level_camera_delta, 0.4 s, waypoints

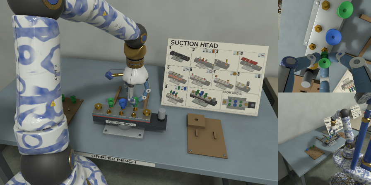R -7 508 646, 0 100 0, 33 0 94, 17, tips 0 -17 146, 14 8 146, -14 8 146. Base. Camera 1494, 1 59 81, 100 -1 0

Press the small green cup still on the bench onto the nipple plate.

R501505500500500500485t500512494i486491492m515491491
